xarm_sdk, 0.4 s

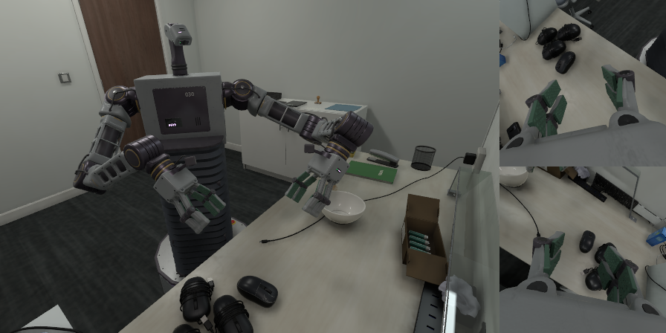R 644 116 174, 40 66 -64, 88 -46 8, 70. L 626 364 174, 23 -62 -75, -96 -28 -6, 74. Camera 1168 180 544, -90 8 -42, 11 99 -4
right.set_servo_cartesian([644.1, 116.0, 173.8, 172.6, -50.1, 67.9])
right.set_gripper_position(534)
left.set_servo_cartesian([625.9, 364.5, 174.0, -175.3, -41.0, -77.0])
left.set_gripper_position(558)

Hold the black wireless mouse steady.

right.set_servo_cartesian([697.4, 163.3, 116.8, 177.2, -49.4, 60.2])
left.set_servo_cartesian([671.8, 318.6, 117.6, -178.2, -40.0, -91.2])
left.set_gripper_position(559)
